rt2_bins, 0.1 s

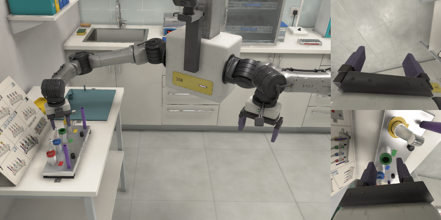R 550 -377 118, 0 0 -100, -86 51 0, 50. L 399 398 303, 0 0 -100, 0 -100 0, 94. Base. Camera 1210 562 851, -72 -45 -53, -54 84 2

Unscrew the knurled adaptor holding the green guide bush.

0 128 129 120 128 129 128 119 128 128 128 128 128 128 0 128 128 128
